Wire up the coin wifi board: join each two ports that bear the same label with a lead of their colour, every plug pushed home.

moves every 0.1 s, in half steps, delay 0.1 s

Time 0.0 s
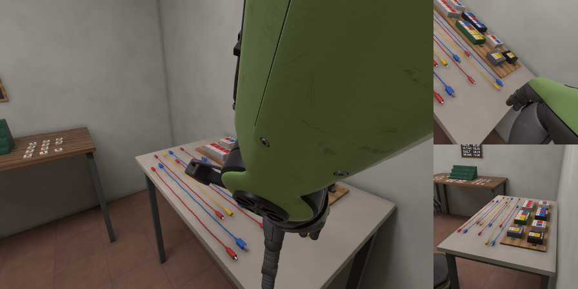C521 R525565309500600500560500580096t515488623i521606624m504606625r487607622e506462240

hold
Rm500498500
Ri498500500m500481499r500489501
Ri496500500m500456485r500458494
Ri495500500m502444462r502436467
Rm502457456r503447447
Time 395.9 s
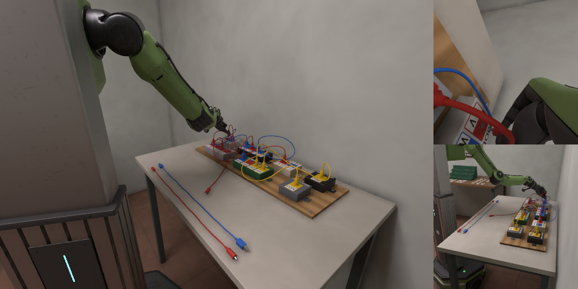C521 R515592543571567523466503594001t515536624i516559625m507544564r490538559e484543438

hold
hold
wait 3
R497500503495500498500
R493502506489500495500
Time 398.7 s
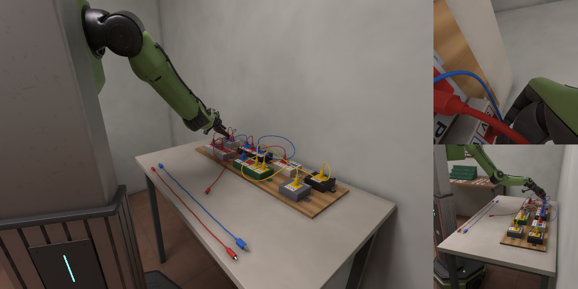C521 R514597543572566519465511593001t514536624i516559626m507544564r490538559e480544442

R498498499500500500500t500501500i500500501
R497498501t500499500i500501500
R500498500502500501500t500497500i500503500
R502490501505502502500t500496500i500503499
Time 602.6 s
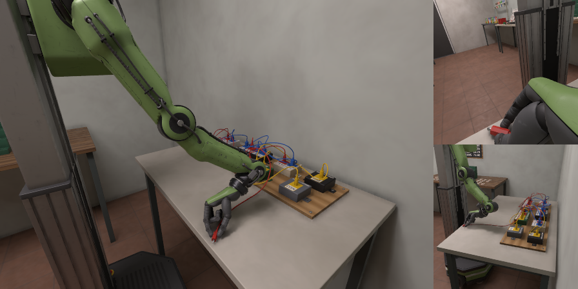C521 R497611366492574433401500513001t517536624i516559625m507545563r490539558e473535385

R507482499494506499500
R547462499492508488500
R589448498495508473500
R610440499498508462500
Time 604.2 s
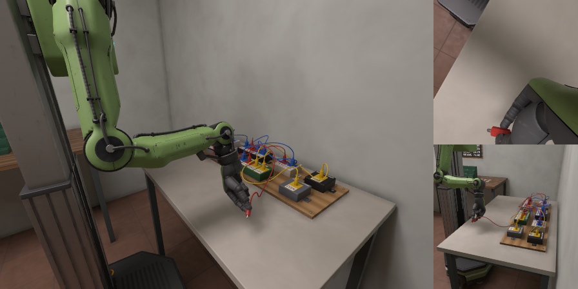C521 R520591371556550434498580559001t515536623i516559625m507545563r490539558e438540349

R482464485546510453500
R478472481548506462500
R480472480548502476500
R491464485544500485500
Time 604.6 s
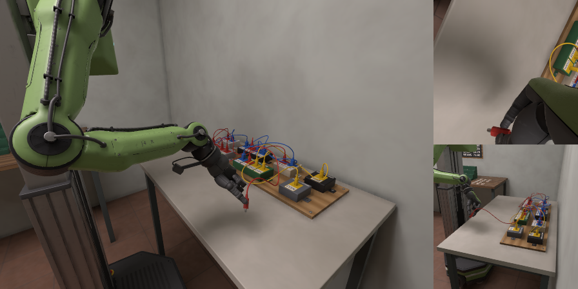C521 R516584368567554449521553582001t515536623i516559625m507545563r490539558e430525326

R505458494539496491500
R509472500525496498500
R505490502
hold
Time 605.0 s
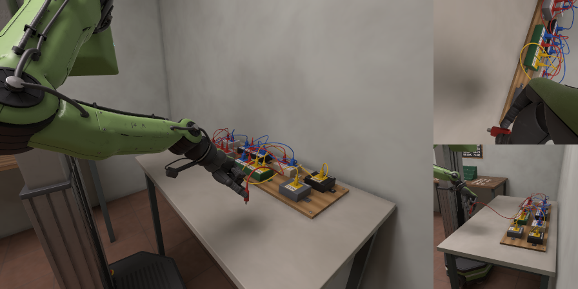C521 R517579367570560461520536591001t515536623i516559625m507545563r490539558e436510314

hold
R500500500500500500500
B500500505
B499500513
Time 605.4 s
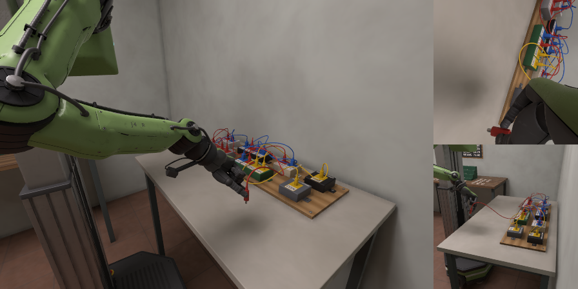C521 R517579368570560461520536591001t515536623i516559625m507545563r490539558e437511314

B499500523
B498500533
B498500542
R501500503 B498500550
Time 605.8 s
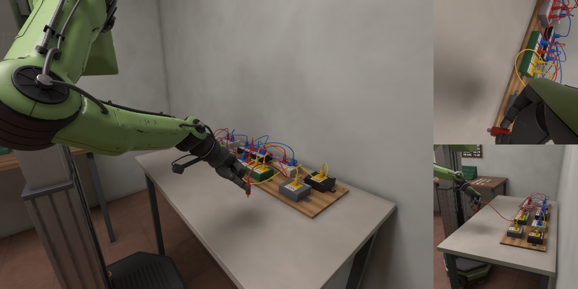C521 R520579379573560468512536593001t515536623i516559625m507545563r490539558e445511318

B497500557
B497500564
R499500502 B496500570
B496500574
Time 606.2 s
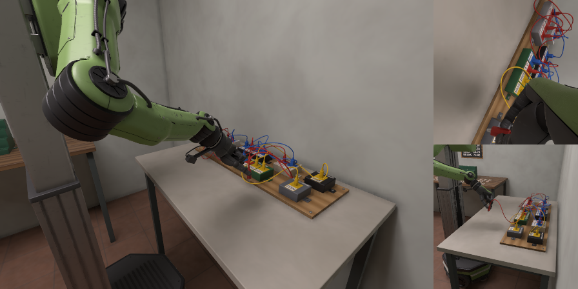C521 R523579399577560479497536593001t515536623i516559625m507545563r490539558e456511326

B496500578
R499498502 B496500581
B496500584
B496500585
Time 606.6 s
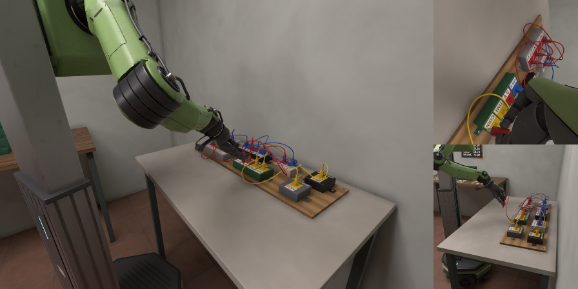C521 R520579433580560500473536589001t515536623i516559625m507545563r490539558e476511347

B496500584
B496500581
B496500579
B496500575
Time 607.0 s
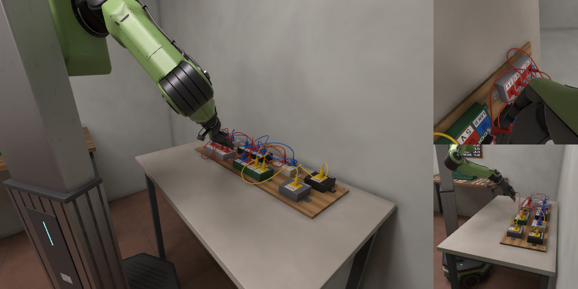C521 R510579462578560519453536581001t515536623i516559625m507545563r490539558e487511368

B496500570
B497500563
B497500557
R500500500 B497500549
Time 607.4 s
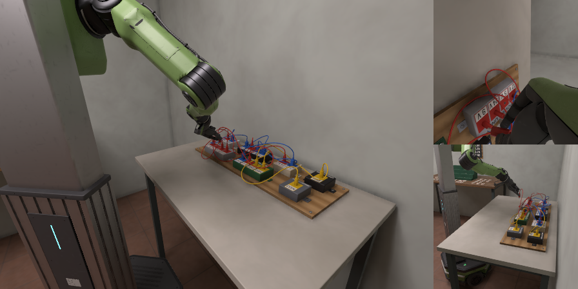C521 R497579483573560534438536570001t515536623i516559625m507545563r490539558e493511386

B498500540
R501500498 B498500531
B499500522
B499500513
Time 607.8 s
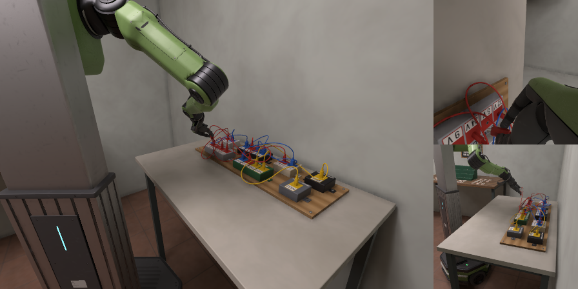C521 R489579493569560541431536563001t515536623i516559625m507545563r490539558e495511396

R501500498
hold
hold
hold
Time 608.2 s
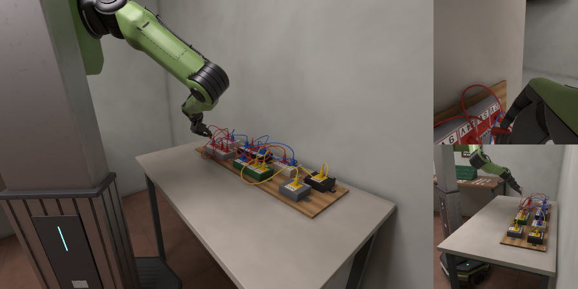C521 R489579493568560541431536563001t515536623i516559625m507545563r490539558e495511397

hold
R493480510502502501500
R492460523505504504500
R508452545511508505500
R526462564516512507500
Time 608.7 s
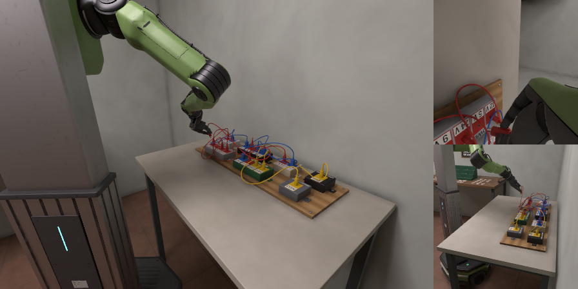C521 R488573496568560542431533565001t515536623i516559625m507545563r490539558e498508400

R537500568521518516500
R540542558522520523500
R526574534519518526500
R511586514513514524500
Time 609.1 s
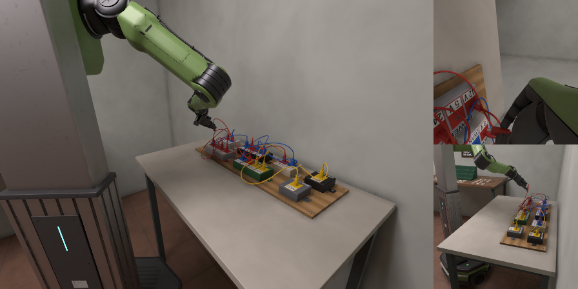C521 R495574508566562541437517576001t515536623i516559625m507545563r490539558e495514404

R508578510509508513500
R513558515507504503500
R510532511
hold
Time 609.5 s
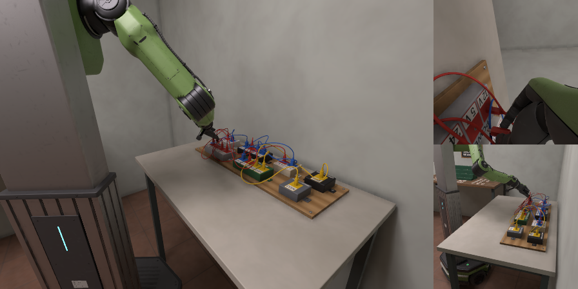C521 R498590511563566542441504581001t515536623i516559625m507545563r490539558e484526406

hold
hold
hold
R497500497501500503500
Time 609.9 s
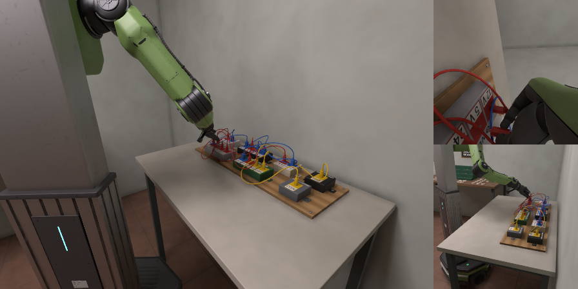C521 R498591511563565542441504581001t515536623i516559625m507545563r490539558e483527406

R493500490500498504500
R492500488
R494502489
R496508494
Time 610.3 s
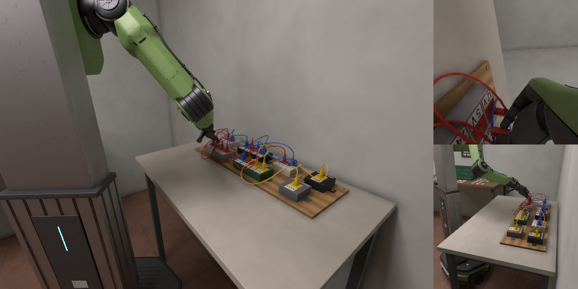C521 R497591510561566543441503581001t515536623i516559625m507545563r490539558e484526405

R498514499
R502512505
R506508507500502500500
R507504510500504500500
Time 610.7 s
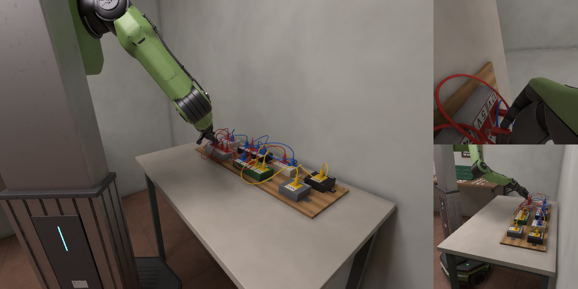C521 R497593510561566543441503581001t515536623i516559625m507545563r490539558e482527405

R506500511500504500500
hold
hold
hold
